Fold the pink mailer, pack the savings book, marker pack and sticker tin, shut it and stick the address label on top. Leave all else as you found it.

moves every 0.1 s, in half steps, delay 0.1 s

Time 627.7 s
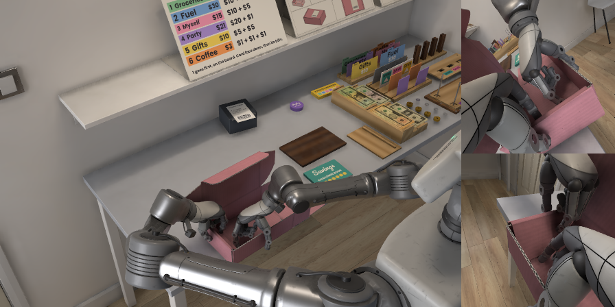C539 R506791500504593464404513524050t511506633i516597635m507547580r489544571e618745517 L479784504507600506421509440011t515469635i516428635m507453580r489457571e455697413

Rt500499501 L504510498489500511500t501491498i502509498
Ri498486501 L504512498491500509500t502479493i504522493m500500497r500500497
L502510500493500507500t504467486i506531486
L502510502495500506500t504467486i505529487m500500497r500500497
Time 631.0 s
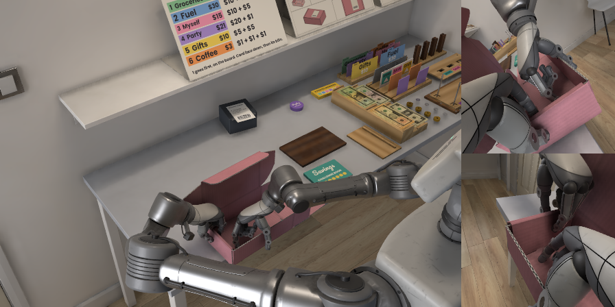C539 R506791500504593464404513524051t511505634i517596635m507547580r489544571e618745518 L478785503512599509421515440003t516463633i517434634m507451568r489453560e454701410

L494488499511498487500t502472488
Lt502472488
Rt500502500 Lt502472488
L498488502502500498500t502472488i506531485
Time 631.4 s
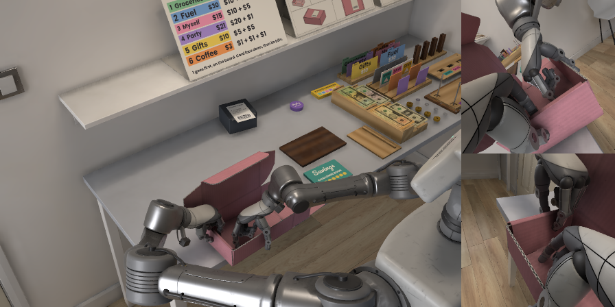C539 R506791500504593464404513524051t511505634i517596635m507547580r489544571e618745518 L478785503519597514423523441003t517462633i517434634m507451568r489453560e454705407

Ri498484501 Lt502472488
Lt502472488
Lt502472488
Lt502472488
L498492502t502472488
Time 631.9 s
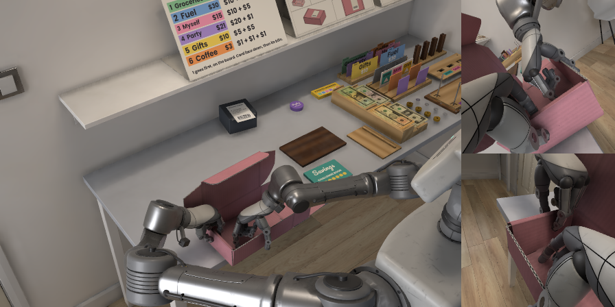C539 R506791500504593464404513524050t511506634i516596636m507547580r489544571e618745518 L478785503519597514423524441003t517462633i517434635m507451568r489453560e454705407

L498498500t502473488
Rt500500499 L498504500t502473488i506531484
L498508500t502473488
Ri498484500 L498514500t501473488
L498516502t501473489i506531485
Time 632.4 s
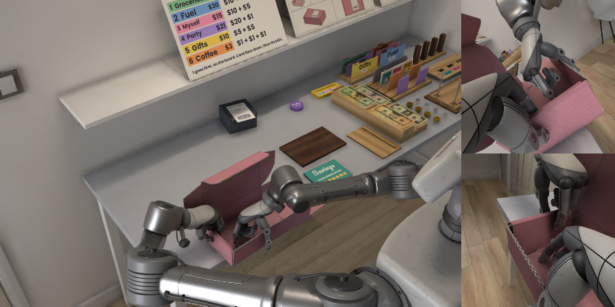C539 R506791500504593464404513524050t511506633i516597636m507547580r489544571e617745517 L478785503519597514423524441003t517462633i517434634m507451568r489453560e454706407

Rt500499501 L498518502t501474489i506530485
R512532497 Lt501474489i506531485
Lt503471487i505530486
R514532495i499484499 Lt503472487
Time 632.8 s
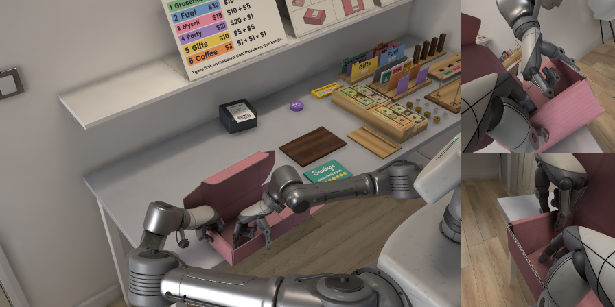C539 R506791499503593464404513524051t511505634i516596636m507547580r489544571e617745517 L478785503519597515423524441003t517461633i517433634m507451568r489453560e454707408

L500518500t503472487
L500518500t503472487
Lt503473488i504530486
L504518502495500508500t501481493i502523491
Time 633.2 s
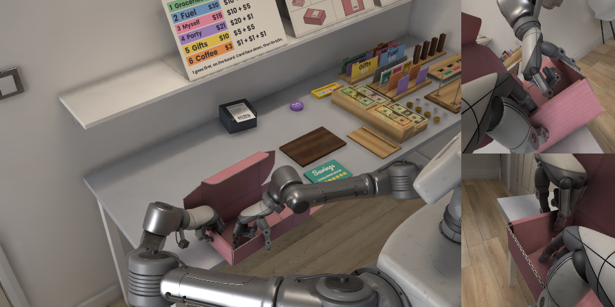C539 R506791499503593464404513524051t511505634i516597635m507547580r489544571e617745517 L478786503520597515423525441002t517460632i518432635m507451568r489453560e454707407

Rt500501500 L506518505488500517500t501486495i502518494
Ri500483501 L507520507482500520500t500490497i502514496
L507522509482500522500t500492498i502511497
L507520507482500524500t500493498i501509498
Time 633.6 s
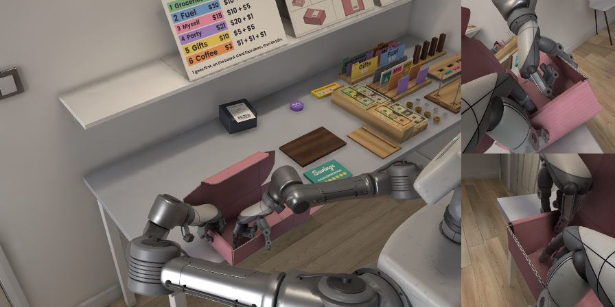C539 R506791499503593464404513524051t511506634i516597635m507547580r489544571e617745517 L478786504507600505421509439005t516463633i517433634m507451568r489453560e455700413

L507518507482500522500t500493498i500507498
L506514505486500517500t500493498i500506499
Lt501492498i501505499
Lt501492499i501504500
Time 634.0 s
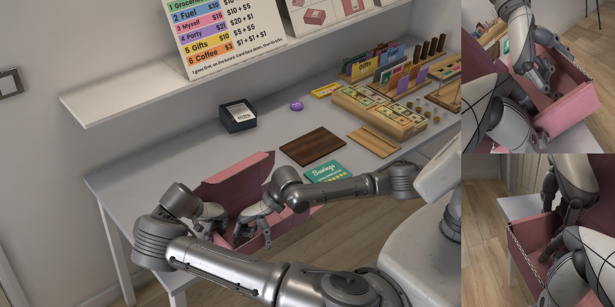C539 R506791500503593464404513524050t511506634i516597635m507547580r489544571e617745517 L479787504496600497421495439008t516466634i517433634m507451568r489453560e458693420

hold
Lt501491498
Rt500500499 Lt502481494i502515495m500501502r500501502
Lt503470488i504526489
Rt500499500 Lt504466484i505530486r500501501
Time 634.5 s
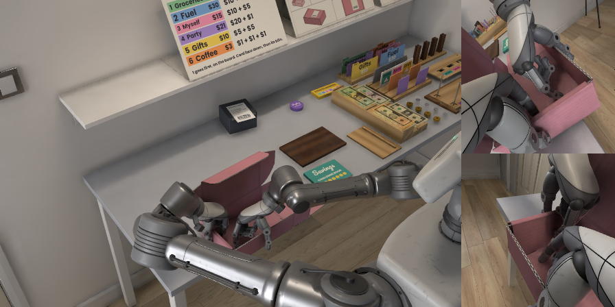C539 R506791500503593464404513524050t511506633i516597635m507547580r489544571e618745517 L479787504496600497421495439007t516466634i517433634m507452567r489454562e458693420

Lt505465485i506530487m500500501r500500499
Lt504465485
L502506498t504466485
Lt504465484r500499499
Rt500501500 Lt504465484
Lt504465484
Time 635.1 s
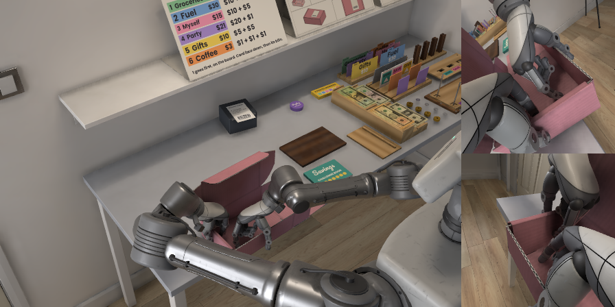C539 R506791500503593464404513524051t511505634i516596635m507547580r489544571e618745517 L479787504496600497421495439006t516465634i517433634m507452568r489453560e458693420

Lt504465485
Lt504466485
Rt500501500 Lt504465484
Lt504465484
L500504498502500496500t504465484
L498502498507500493500t504465484
Ri498483500 L496500496509500489500t504465484
L496498496507500489500t504465484
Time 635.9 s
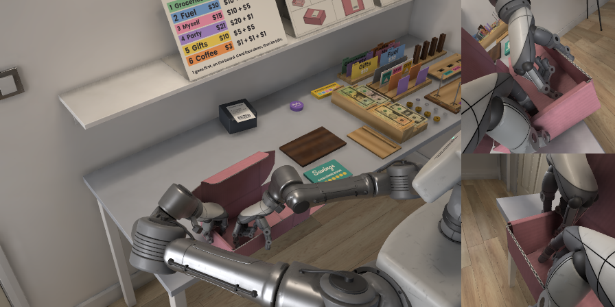C539 R506791500503593464404513524050t511505634i516596635m507547580r489544571e618745517 L479787504500600500421500439006t516465634i517433635m507451568r489453560e456695417

L496496496507500491500t504466484
L496494496507500491500t504466484m500501500
L496492496507498491500t504466484
L494490495507498493500t504467485i506530486
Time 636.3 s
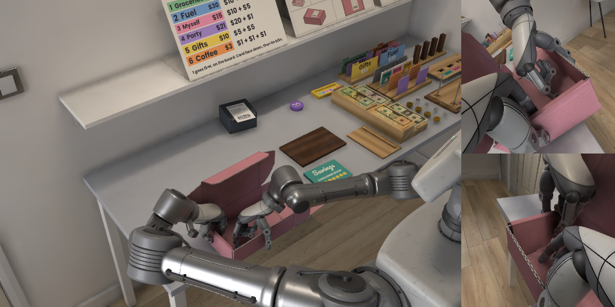C539 R506791500503593464404513524050t511505634i516596635m507547580r489544571e618745517 L479787504506600504421507439006t516464634i517433635m507451567r489453560e455698413

R514530495 L494488495507500493500t504467485
L494486497507500493500t504467485
Ri498484501 L494486497507498491500t504467485
Rt500501501i498485501 L494486497507498489500t504468485
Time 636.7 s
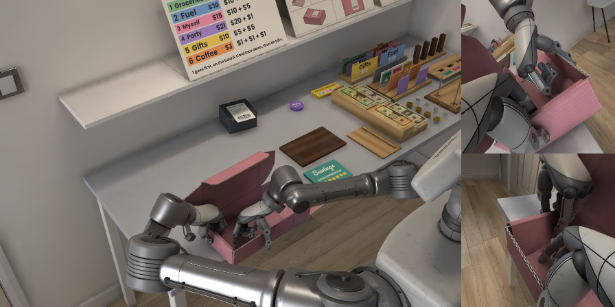C539 R506791499503593464404513524050t511505634i516595636m507547580r489544571e618745517 L478786503510599508421513440005t516463633i517433635m507451567r489453560e454701410

L494486497509500487500t504468485
L492486499511500487500t504468485
R514530497 L494486499t503468485
Ri498486500 L494486499505498494500t503469486
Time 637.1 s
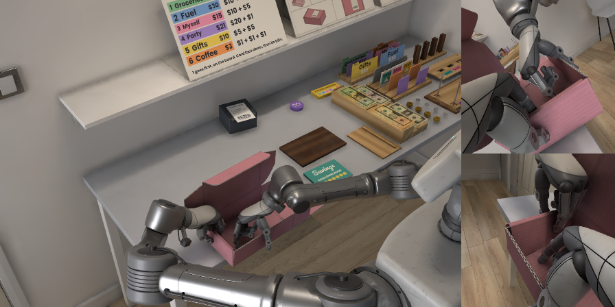C539 R506791499503593464404512524051t511504634i516595636m507547580r489544571e618745517 L478786503518598514422522441004t516463633i517433635m507451567r489453560e454705407

Rt500503500i498486499 Lt503469486
Ri498487499 Lt503469486
L496488502t503469486
Lt503469486
Rt500502500 Lt503469486
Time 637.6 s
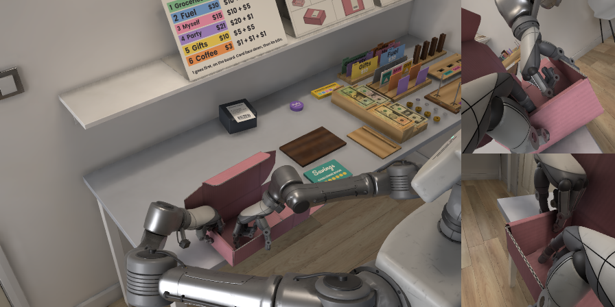C539 R506791499503593464404513524050t511505634i516596635m507547580r489544571e618745517 L478786503519597514423524441004t516462633i517433635m507451567r489453560e454706407

Rt500502499i498487500 L496492502t503469486
L496498502t503469486
L496502500t503469486
L498506500t503469486
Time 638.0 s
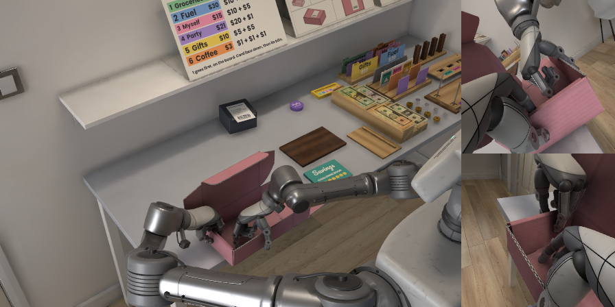C539 R506791499504593464404513523048t512507633i516596635m507547580r489544571e617745517 L478786503519597515423524441004t517462633i517433635m507451567r489453560e454707407

Ri498488500 L496510500t503469486
Rt500499500 L496516500t503469486
R512530497 L496518500t503469486
Rt500499501 L496520500t503469486
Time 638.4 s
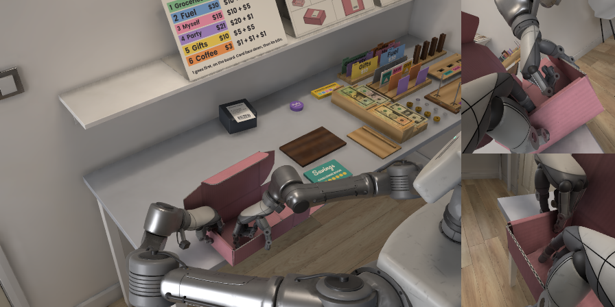C539 R506791499504593464404513523050t511507633i516597635m507547580r489544571e617745517 L478786503519597515423524441004t517462633i517433635m507451566r489453560e454707407

Lt503470486i506531485
R512532497i498487501 Lt503470486
Rt500499500 Lt503470486
Ri498487501 Lt503470486
Lt503470486
L496518498t503470486
Rt500501500 L496512498t503470486
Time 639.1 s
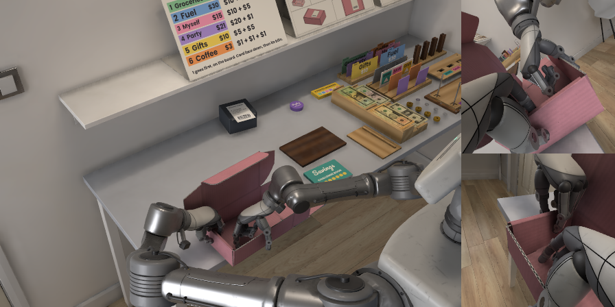C539 R506791499503593464404512524051t511505634i516596636m507547580r489544571e617745517 L478786503518597515423524441004t517462633i517433635m507450566r489453560e454708407

L496508498t503470486
L496504498498500498500t503470486
L496500498t503470486
L496496498t503470486
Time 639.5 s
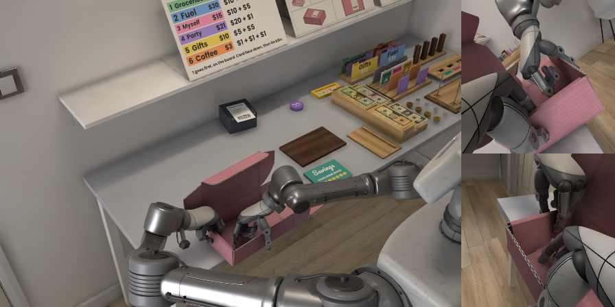C539 R506791499503593464404512524050t511505634i516596636m507547580r489544571e618746517 L478786503519597514423524441004t517462633i517433635m507451567r489453560e454707407

R512526497495500486500 L496494498t503470486
R510520497495500487500 Lt503470486
R507514495495502489500i497489500 Lt503470486
R503512492493502493500 Lt503470486
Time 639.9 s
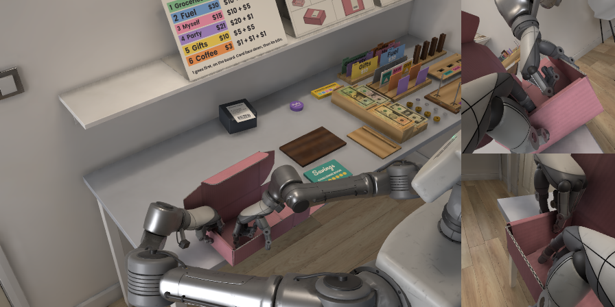C539 R506791499503593463404513524050t511505634i516595636m507547580r489544571e618746517 L478786503519597514423524441004t517462633i517433635m507451567r489453560e454707407

R497512488490500497500t500501500 L496496498500498498500t503470486
R492514483490500499500 L494496497502498496500t503470486
R490514483492500499500t500502500i501493500 L496494498505500494500t503470486
R492512483i501497500 L496494498507500493500t503469486
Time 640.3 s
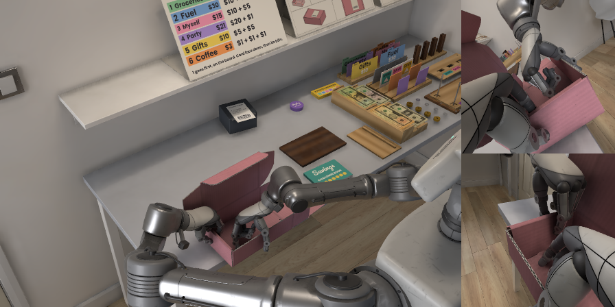C539 R504791498500591459404511524048t511503634i514588636m507547580r489544571e617747516 L477786503521597515424526441004t516463633i517433635m507451567r489453560e454708406

R494510483t501504500i501500500 L498494500507500491500t503469486i505530486
R493510485i501503500 L500494500507500489500t503468486
R493508487i502504500 L504496500509500489500t504469486
R493508487t501504501i502507501 L504496500509500489500t504468486
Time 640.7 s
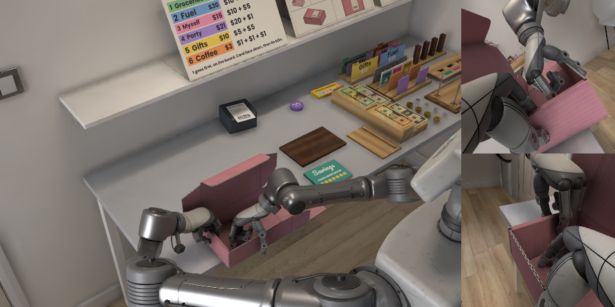C539 R502792496501591458404512524047t511504633i515587635m507547580r489544571e615747515 L476786503526594520426533442005t516464633i518434635m507451567r489453560e454711404

R491506487t501505501i502509501 L504496498509500489500t504468485
R491506489i501510500 L504496498507500489500t504468486
R491506489i501511500 L506498499507500489500t504468486
R491506489t501507501i500512499 L508498499509502487500t504467486i503528487
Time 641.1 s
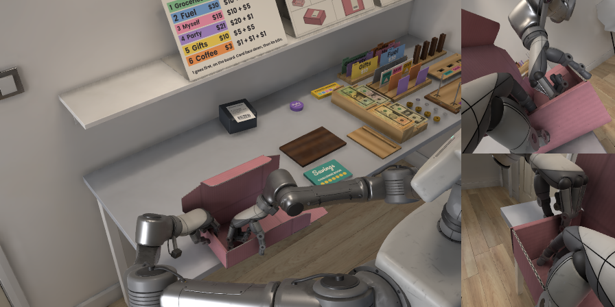C539 R500791495501591458404512524050t511503633i517591636m507547580r489544571e614748515 L476785503532592525428540443005t516465634i519435635m507451567r489453560e455715402

R491504491t501508501i499512499 Lt505467486
Lt505467486
Rt502509502i499508499 Lt505467485
Lt505466485
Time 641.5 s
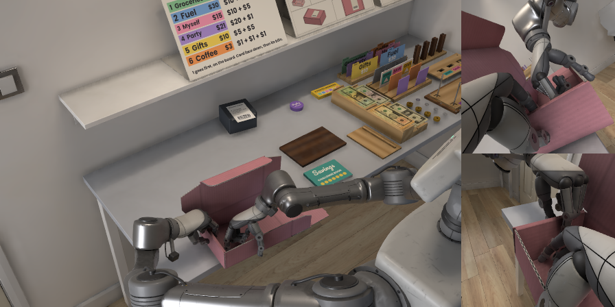C539 R500791494500591458404511524054t511502633i517597636m507547580r489544571e613748514 L475785503534590527429544445005t516465634i520435635m507452567r489453560e455716402

Rt502510502i499506499 Lt505466485i502527487
Rt502513501i498506499
R496506498 Lt505470488i502525488
R498506498t502514501i498505499 L512500499500500496500t502486496i500511496
R500506498499498492500t502513501 L510502499t500500499i501500500
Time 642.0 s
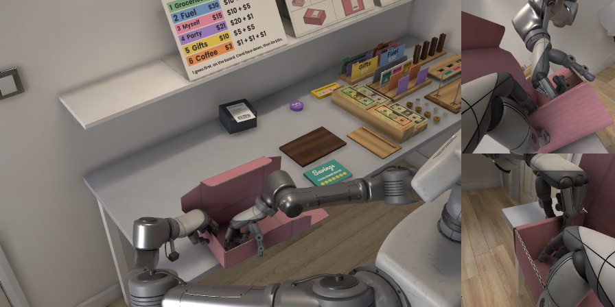C539 R500791494500591458404511524052t511504633i517598635m507547580r489544571e613748514 L475785503534590527429544445006t516466634i518435635m507452567r489453560e455716402

R502508498i498504499 L506504499500500498500t500500499i501499500
R504510500499500492500i498502499 L504506498t500499500
R506510501497502492500t501507501i498500500 L500506498500500500500t500498500i500498500
R506512501t501505501i498498500 L496506498498500500500t500499500i500498500
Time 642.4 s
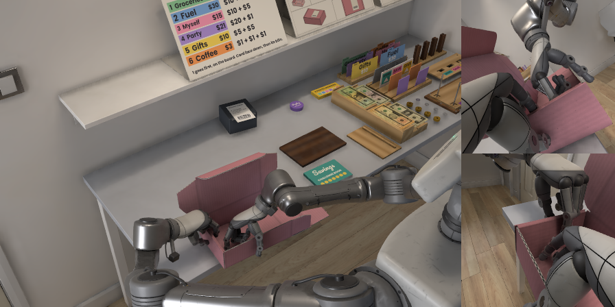C539 R501791494502590456404514524048t512511634i517602634m507547580r489544571e613747515 L475786502535590527429544445009t516468634i519433635m507452567r489453560e455717402

R506512501499500492500t500503501i497497501 L498504498494490497500t499505499i500494500m500501502r500501502
Rt500502501i497495501 L503502494489478491500t499510500i499489500m500500503r500502505
Rt500501500i496493501 L505500492485472487500t498510500i498487500m500501509r500501506
R504512498t500501500i496492501 L505500490485470487500i498492500r500501506
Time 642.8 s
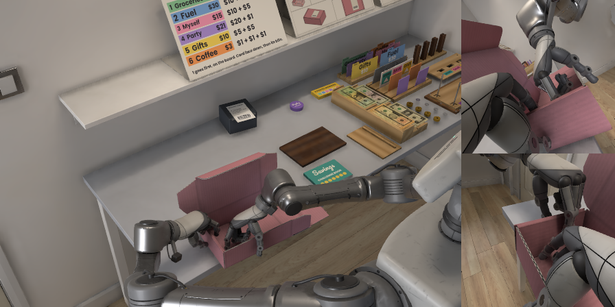C539 R501791494503590456404515524050t512509635i517602635m507547580r489544571e612747515 L475786501537590525441543431024t514477634i518421635m507453572r489455565e454716399

Rt500501500i496491501 L507502491485470489500i498498500m499501512r500501505
Ri496490501 L509502491485470487500m499499512r500502504
Rt500500499i497489500 L511502493483470486500m499500510r500501503
R506512499i497489500 L511504493483470486500m499498508
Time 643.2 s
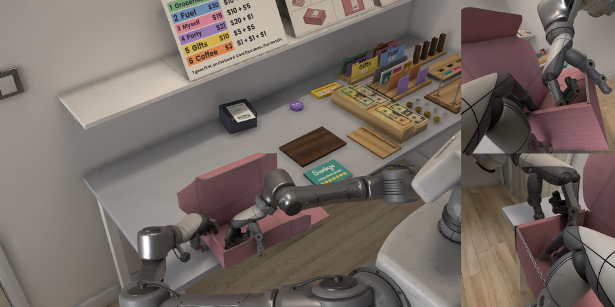C539 R501791494503590457404514524051t511507634i516601635m507547580r489544571e612747515 L476785500539589524459540418025t514479634i517420635m507454582r489456570e452715392

Ri497488500 L513504493483472488500r500500501
Rt500501500 L511504491483472488500m500499504
Rt500500501i498490500 L513504491483470486500m500499503
R508510499i498490500 L511504491483470486500m500499503
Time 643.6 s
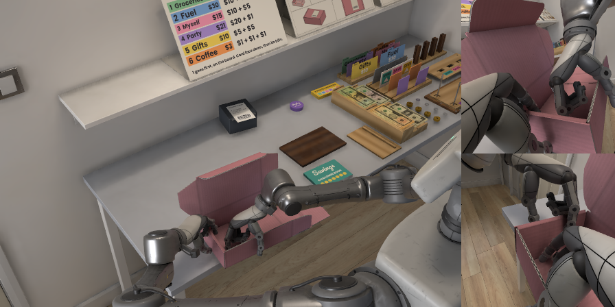C539 R500791494503590457404514524050t511506634i515596635m507547580r489544571e612747515 L477784498542588522481532407026t514479634i517420635m506452586r489456571e450712387

L509506493489480491500
Lm500500499
L506506499498498500500m500501498
Ri499494501 L506506499m500501497
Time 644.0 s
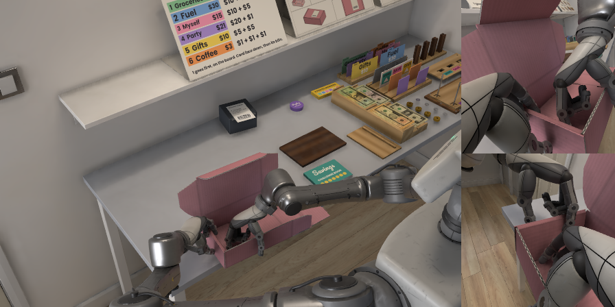C539 R501791494503590457404515524050t511505634i515595635m507547580r489544571e612747515 L477784498544587522491529405028t514479634i517419635m506451586r489456571e450711385

Li499503500m500501497
Lm501501497
R506508497i500495501 L508502501m501501497
R504504496t500502500i500495500 L510498501i500503500m500502496
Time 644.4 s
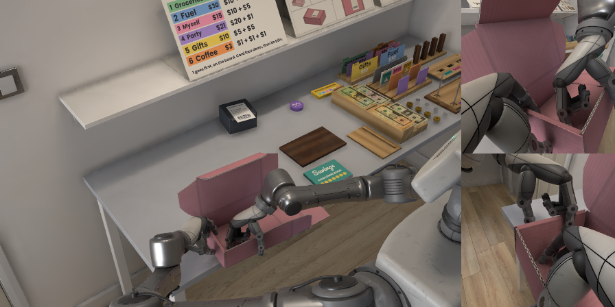C539 R501791494503590457404515524050t511505634i515595636m507547580r489544571e612747515 L478784498543587522491529405027t514479634i516419636m507451583r489456571e450711385

R502498496i500495500 L514494501i500503500m500502496
R500494496i500496500 L514492501m500502496
R500492496i500499500 L512492501i500499500
Ri500502500 L508494501t500498500m500500501
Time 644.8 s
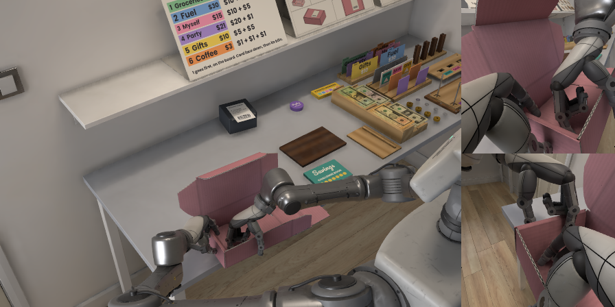C539 R501790494505590456404517524047t511505634i515590636m507547580r489544571e612746515 L479783498543587522491528404026t514480634i516422636m507454578r489456571e449710385

Rt500502500i501504500
Ri501505500
Ri501506500 Lt501496500
Lt501495500
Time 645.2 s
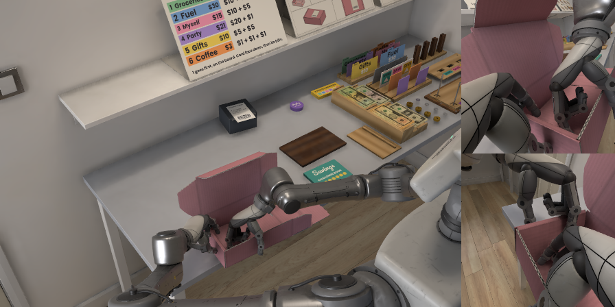C539 R501790494505590456405517524048t511506634i516593636m507547580r489544571e611746515 L479783498543587522491528404027t513481634i516420636m507453580r489456571e449710385

Ri500505500
Lt501495500
R498498496t500501500i501505499
R494498495
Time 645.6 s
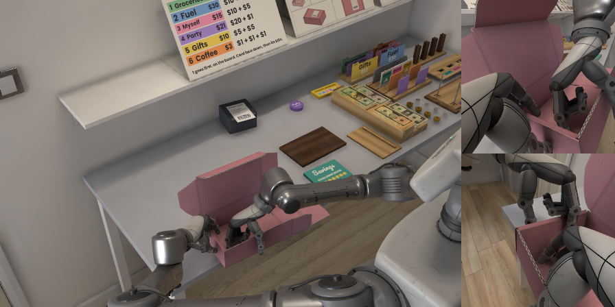C539 R500790493505590456405517524050t511506634i516596636m507547580r489544571e611746515 L479783498543587522491528404026t514479634i516420636m507453580r489456571e449710385

R491496493 Lt501495500
R491496491
R491496491
R491496491i502506500
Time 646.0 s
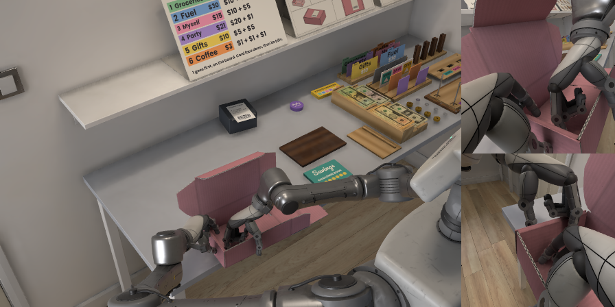C539 R499790493505590456405518525050t511505634i515593635m507547580r489544571e609746515 L479783498543588522491528404027t513481635i516420636m507453580r489456571e449710385

R491494491t500503500i502507500 Lt501493499
R491494491i503509499 Lt501492499
R489494491i503510499 Lt502491499
R489494489i503512499 Lt502490499
